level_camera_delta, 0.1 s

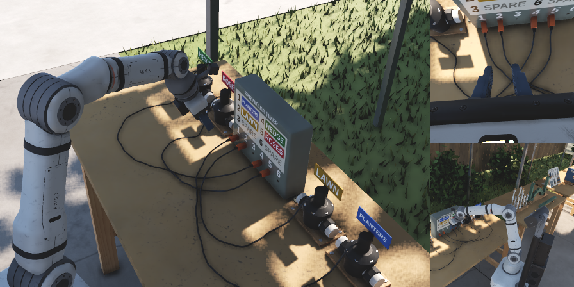R -22 882 1191, 36 91 20, 46 1 -89, 30. Camera 1905, 0 63 78, 100 0 0

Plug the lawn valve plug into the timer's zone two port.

R498498499500500500501
